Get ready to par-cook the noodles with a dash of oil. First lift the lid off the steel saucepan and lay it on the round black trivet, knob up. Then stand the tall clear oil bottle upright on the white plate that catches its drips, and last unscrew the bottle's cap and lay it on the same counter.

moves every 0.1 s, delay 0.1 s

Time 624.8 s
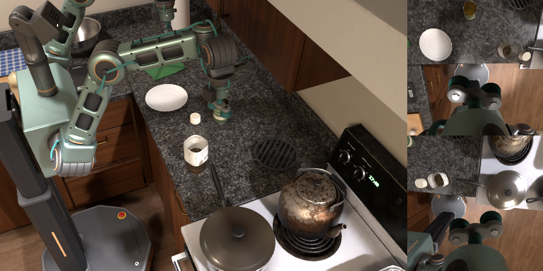C546 R512677438502600505568502427040e442647451 L471681542506600495515494401040e400649560

hold
R504505499499493499500
R510512497498482498500
R516520494497469498500
R520527491495457498500
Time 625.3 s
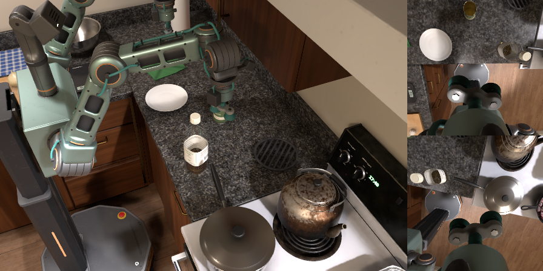C546 R515681437503600503581500441040e442647448 L471681542506600495515494401040e400649560

R520530490494451497500 L501500500
R518530490494449497500
R514529491493448497500
R510529491493448498500
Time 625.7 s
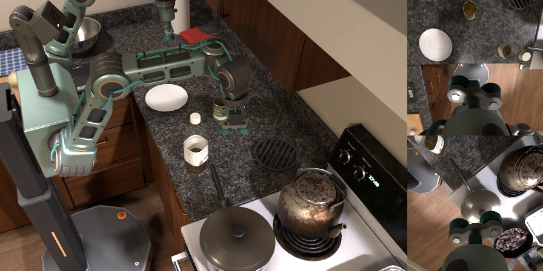C546 R524694433505600498599495510040e444647436 L472681542506600495515494401040e400649560

R508529491492448499500
R507529490491448500500
R505529490491449501500
R503529490491449502500
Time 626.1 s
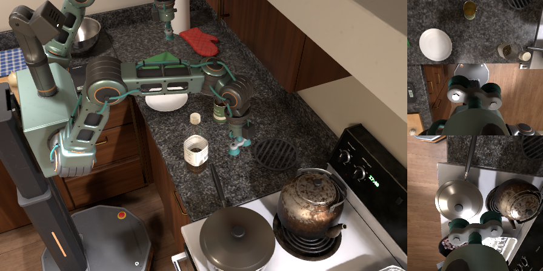C546 R527707429509599492564500577040e443647431 L471681542506600495515494401040e400649560

R500528490490449503500
R498528489489449503500
R497528490489450504500
R497528490489450505500
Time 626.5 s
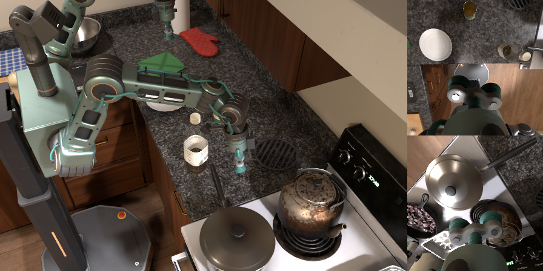C546 R527721424514598485483517597040e442646434 L471681542506600495515494401040e400649560

R495528490488450506500
R494528490487450507500
R492528490487450508500
R491529489487451508500e505503515
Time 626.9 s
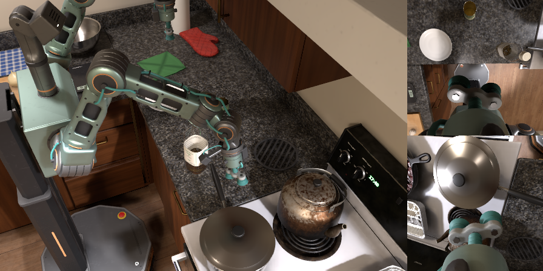C546 R524733419517596480420525555040e444647441 L471681542506600495515494401040e400649560

R489530489486450509500e506504515
R488531489485450509500
R487533490485452510500
R486535491485453511500
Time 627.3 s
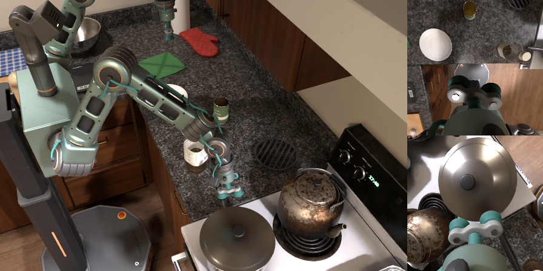C546 R520745415520595475402519491040e446649446 L471681542506600495515494401040e400649560

R489531493487459510500
R493524496491470507500
R496515498495483504500
R498506499
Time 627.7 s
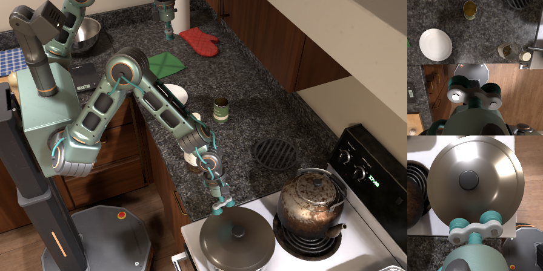C546 R516757413523593471420501440040e452653453 L471681542506600495515494401040e400649560

R500501499499499500500
hold
R500499500500500500460
R499505500
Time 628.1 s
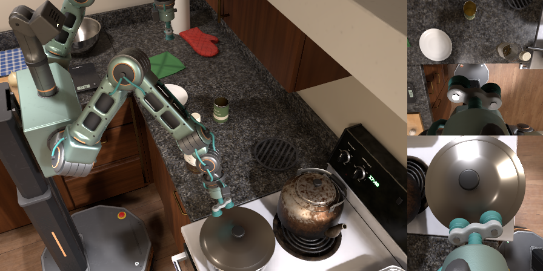C546 R516758412523593471422500438040e453654454 L471681542506600495515494401040e400649560

R498514499
R497523499
R497528499
R498526500
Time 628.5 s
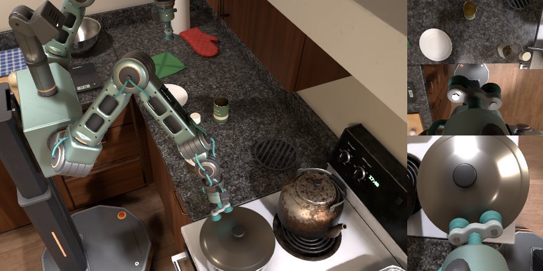C546 R515765412523593471422500438000e456656453 L471681542506600495515494401040e400649560

R499519500
R499513500
R499510500
R500507500
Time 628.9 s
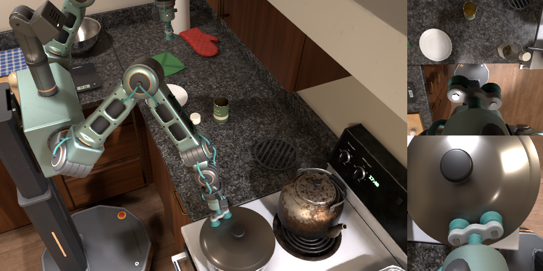C546 R515773412523593471421500438000e462661453 L471681542506600495515494401040e400649560

hold
R500498501
R500491501
R500482500
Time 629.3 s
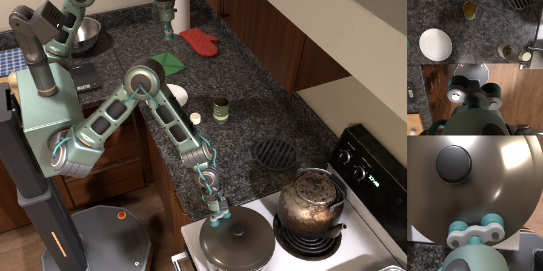C546 R515773412522593472422500438000e462661453 L472681542506600495515494401040e400649560

R499476499
R499477499
R500482500
R501489500
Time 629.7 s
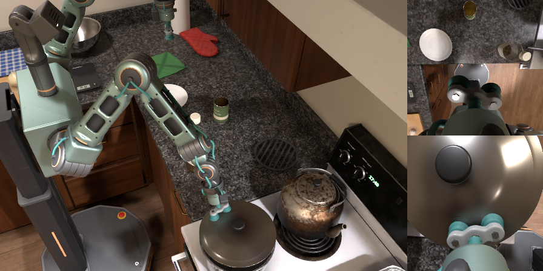C546 R514764412522593472421500438000e456656453 L471681542506600495515494401040e400649560

hold
R500499500
hold
R499499500498500499500
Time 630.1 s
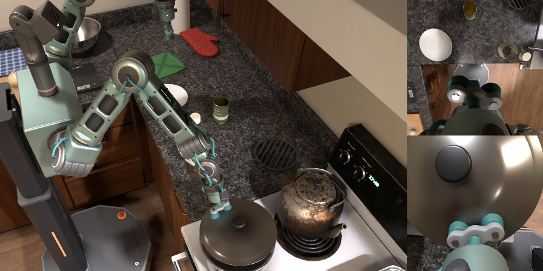C546 R515763412522593472422500438000e455656453 L471681542506600495515494401040e400649560

R498495504498498498500
R496490511498495499500
R493485523499491499500
R489482535499487499500e473487515
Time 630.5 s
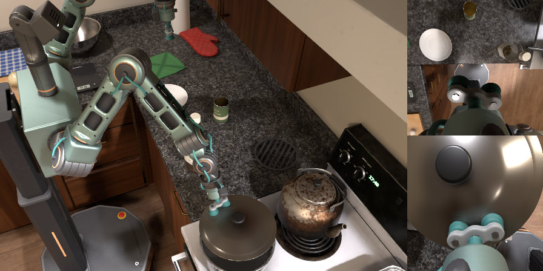C546 R513760415524593472425500434000e453655455 L472681542506600495515494401040e400649560

R489483543499484500500e471488518
R491486546499483500500e474492521
R495490546499482500500e478496520
R499493545499482500500e482498518
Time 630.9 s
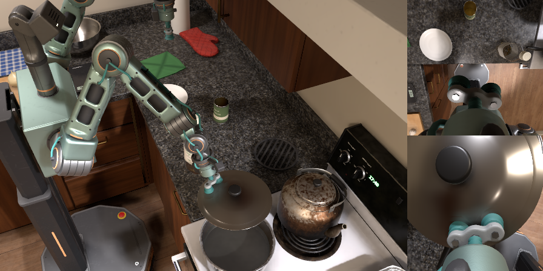C546 R509754436530593479446499416000e439649464 L471681542506600495515494401040e400649560

R502495544500482500500e487500516
R505496542500482500500e492502514
R508498540500482500500e497504511
R511501539500482500500e502506510
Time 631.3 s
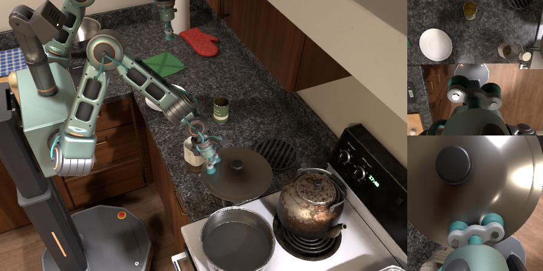C546 R510752452533594487467498405000e436649469 L471681542506600495515494401040e400649560

R515503537500482499500e507508509
R518505535500482499500e511509507
R521507533500482499500e516511505
R524508530500482499500e520513504
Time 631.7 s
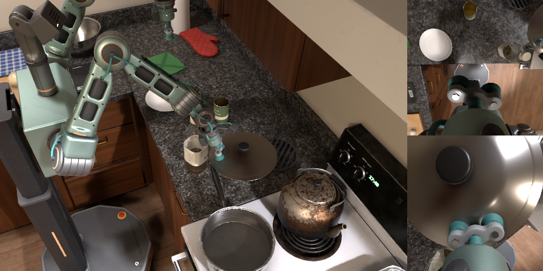C546 R517754468533594496495498400000e439652472 L471681542506600495515494401040e400649560

R526510527501482499500e523516503
R528512524501483499500
R530514522500483499500
R532516520500482499500
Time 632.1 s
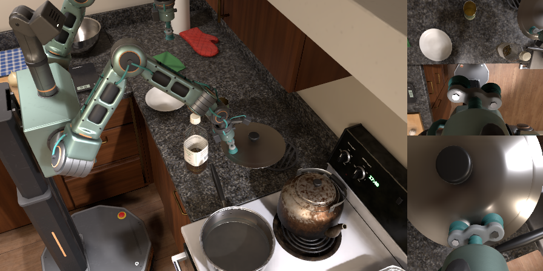C546 R530760481531595506525498403000e452662474 L471681542506600495515494401040e400649560

R533518517501482499500e532527500
R535519514502482498500e531535508
R536522512501483498500e531544513
R536524511501483499500e532549508
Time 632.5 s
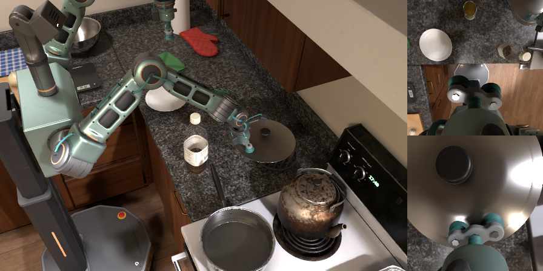C546 R543768487528595514548499412000e462672475 L471681542506600495515494401040e400649560

R536528509501482499500e536554499
R536532506501482499500e537557488
R532534503501484499500e534557480
R525534500502487499500e529554476
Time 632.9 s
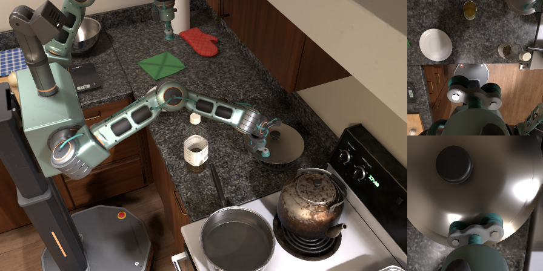C546 R558781492522596520570499428000e477695475 L471681542506600495515494401040e400649560

R516528499502491498500e519542482
R507520499502495498500e510529490
R501513499
R500510499501499499500
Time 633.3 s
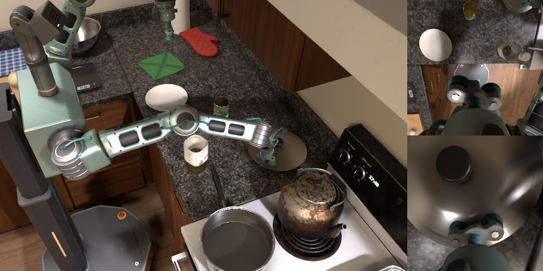C546 R564792492519595523578500437000e485714468 L472681542506600495515494401040e400649560

R500506500
R501503499502500499500
hold
hold
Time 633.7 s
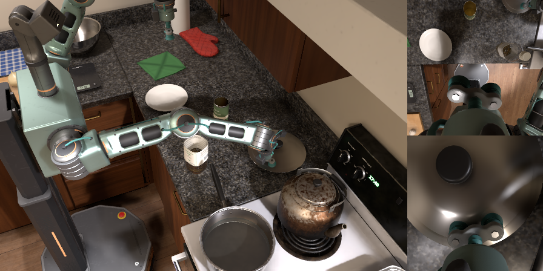C546 R564794491519595525578501438000e486716467 L471681542506600495515494401040e400649560

R501501500500500499530
R501502500500500500500 L500500500
hold
hold
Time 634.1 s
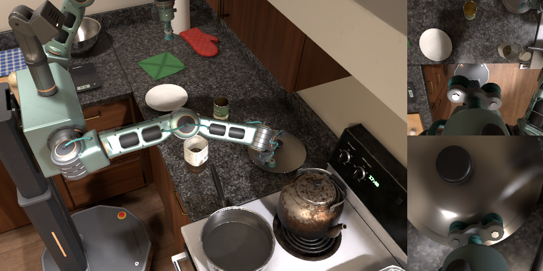C546 R564794491518595525578501438040e486717467 L471681542506600495515494401040e400649560

R500501500
hold
hold
R499495500
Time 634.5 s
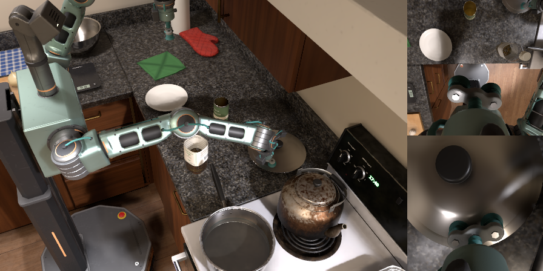C546 R564794491519595525578501438040e486716467 L471681542506600495515494401040e400649560

R498486498500501500500e497494506
R495475495504509501500e494483510
R492464490510521503500e489467512
R491454485516532505500
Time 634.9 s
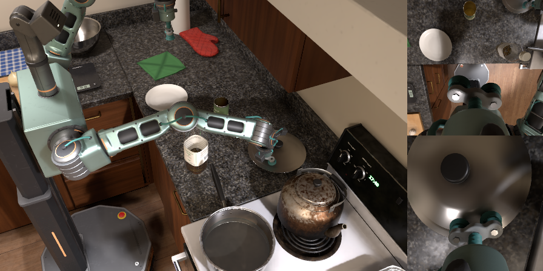C546 R562784489521593528568507427040e483708471 L472681542506600495515494401040e400650560

R491451481519538507500
R491451479522541510500
R490454478524541512500e485450479
R488456478526541513500
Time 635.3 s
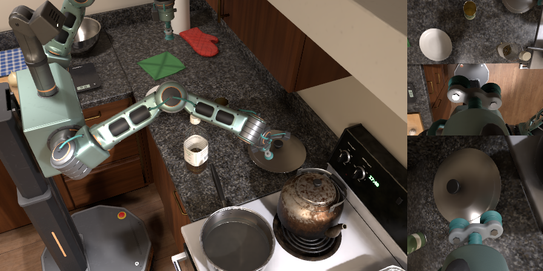C546 R558763480531586541512540409040e476686467 L471681542506600495515494401040e400650560

R485458478527540515500
R482461478528538517500
R479464478529536518500
R474470478531535519500
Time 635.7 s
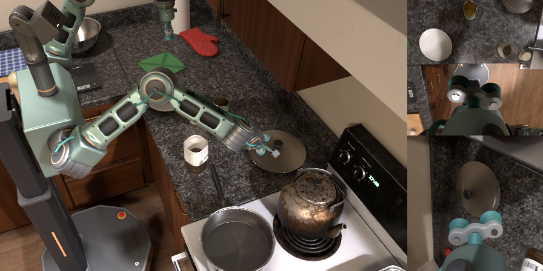C546 R552748472540575552459566436040e470672458 L471681542506600495515494401040e400649560

R469476479532534521500
R464485482533531523500
R460494486534529524500e482482467
R458504489534527525500e488489470
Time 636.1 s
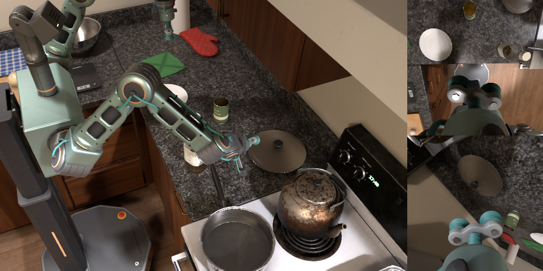C546 R535739463548559565419558509040e459657439 L471681542506600495515494401040e400650560

R458512493535526526500
R460518497536524527500
R461523499536521527500
R462526501537519528500
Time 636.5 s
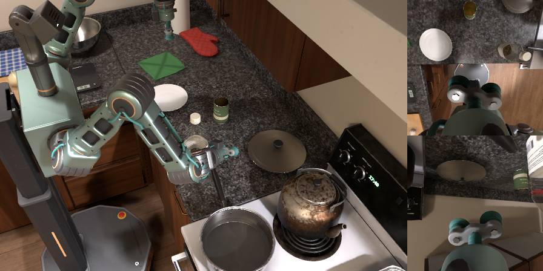C546 R519745462554544572417513554040e457656427 L471681542506600495515494401040e400649560

R462529503538517529500e520539442
R463531505538514530500e522554439
R463533507539512530500e524570440
R463535509538510530500e523584447
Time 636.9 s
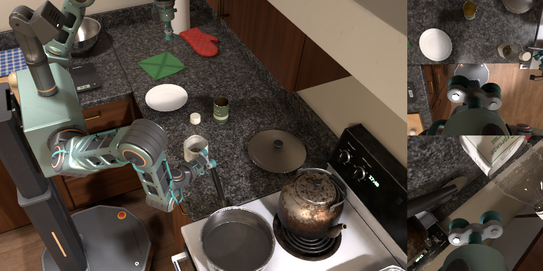C546 R503757464557526578442445561040e465672403 L471681542506600495515494401040e400650560

R464536510537507530500e511597449
R467534511533505526500e495597448
R473527509526503520500e484583459
R477523508521501516500e493563485 Le500500500
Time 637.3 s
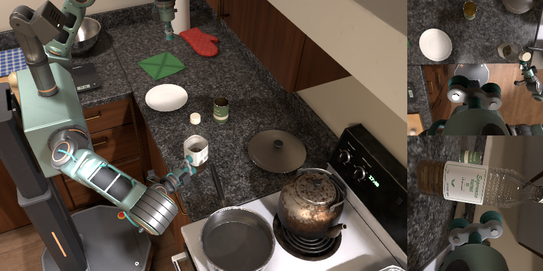C546 R488771468560509580480405526040e470712381 L472681542506600495515494401040e400649560

R480520510518500513500e506548506
R484517512514499511500e505540510
R490511509509499507500e502526506
R495505503504499503500
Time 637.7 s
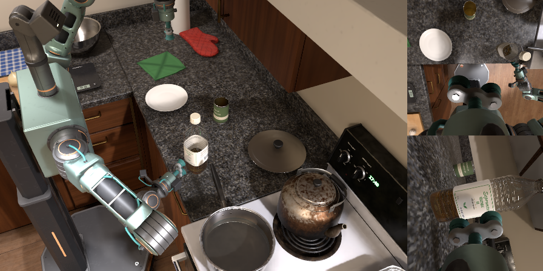C546 R481779472560500580500400501040e470737379 L472681542506600495515494401040e400650560

hold
R499500500
hold
hold
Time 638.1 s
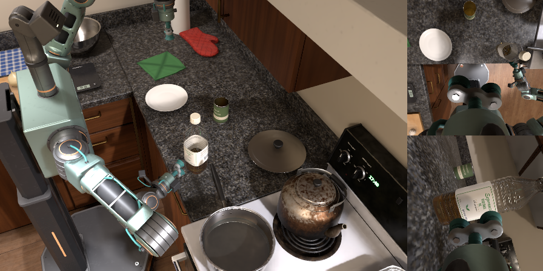C546 R480779472559500581500400500040e470737379 L471681542506600495515494401040e400650560

hold
hold
R500500501
hold
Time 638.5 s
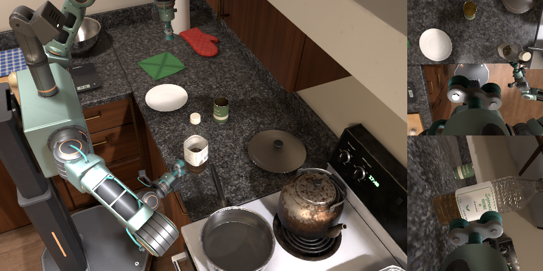C546 R480779472559500581500400500040e470737379 L471681542506600495515494401040e400650560

hold
hold
R505498508500500500460e502502504
R510496517e503505506
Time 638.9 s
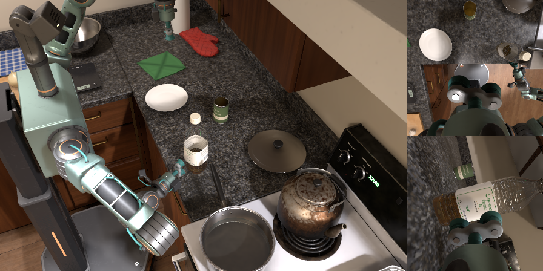C546 R480779473559500581500400500040e470737380 L471681542506600495515494401040e400650560

R513495522500501500500e507506510
R514496522e508505511
R512498517e505504507
R508499511e502503503
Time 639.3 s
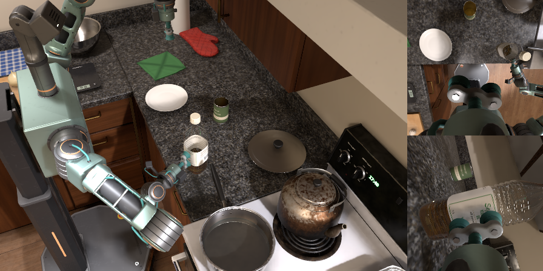C546 R486777482560500580500400500000e473739384 L471681542506600495515494401040e400649560

R505500507e501503502
R504499506e501502502
R503500505e501501501
R502499503
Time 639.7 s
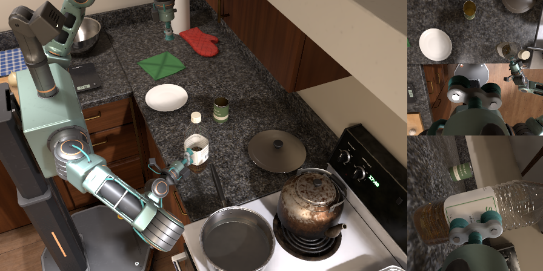C546 R488777485560500580500400500000e474741385 L471681541506600495515494401040e400650560

R500494501
R499488500
R499482500
R499479500
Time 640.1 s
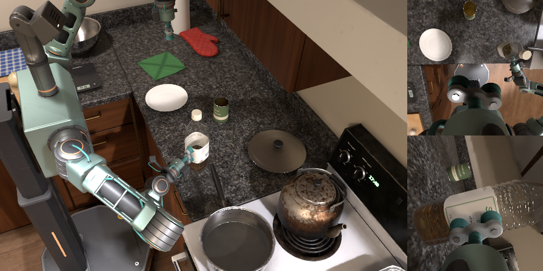C546 R488774485560501580500400501000e473739384 L471681542506600495515494401040e400650560

R500481501
R500486501501499499500
R500493501
hold
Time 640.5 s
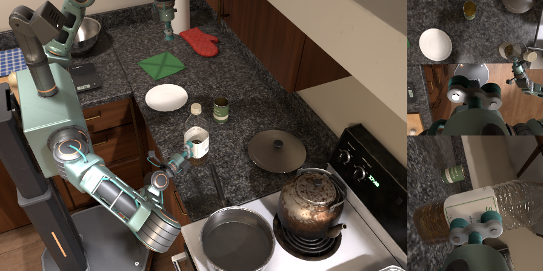C546 R488767485559500581500400500000e471734381 L471681542506600495515494401040e400650560

hold
R498499509500499500500 L499502505500498500500
R496499519500497500500 L498504510500496500500e494496496
R493500530500494500500 L497507515500494501500e490493493
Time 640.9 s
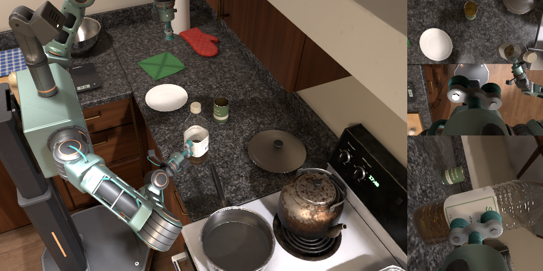C546 R488767488558500581500400500000e472735382 L471682542506600495517494402040e400649560

R491500539500492500500 L496509520500492501500e489492492
R489499547501489499500 L495511525500489501500e489493490
R487498551500488499500 L495513528500486501500
R486498553500487500500 L495514530500484501500
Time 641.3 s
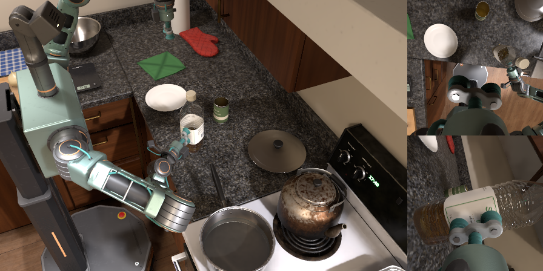C546 R483767508545500589500400500000e484735401 L469687552505600496534494406040e395646555

R487497553500486500500 L495514531500483501500
R486497553500485500500 L495515530500483501500
R486497553500485500500 L495515530501482501500
R485497553500485499500 L494515531501482502500
